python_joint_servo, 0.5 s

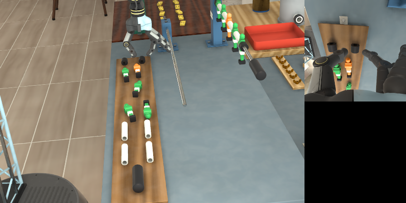R joints -47 77 -13 92 48 18 -11, 568 384 52, -1 0 -100, 99 14 -1, 42, tips 0 -34 176, 30 125 157, 0 31 178, -30 125 157. Torso joints 873. Camera 853 -1588 873, -11 87 -48, 99 9 -8
arm.servo_j([-0.825, 1.337, -0.230, 1.602, 0.839, 0.313, -0.186])
arm.gripper.move(0.042)
arm.move_thumb(0.000, -0.034, 0.176)
arm.move_index(0.030, 0.125, 0.157)
arm.move_middle(0.000, 0.031, 0.178)
arm.move_ring(-0.030, 0.125, 0.157)
torso.move(0.873)

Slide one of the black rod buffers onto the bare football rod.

arm.servo_j([-0.814, 1.385, -0.218, 1.561, 0.837, 0.300, -0.185])
arm.gripper.move(0.036)
arm.move_thumb(0.000, -0.031, 0.175)
arm.move_index(0.030, 0.124, 0.157)
arm.move_middle(0.000, 0.029, 0.179)
arm.move_ring(-0.030, 0.124, 0.157)
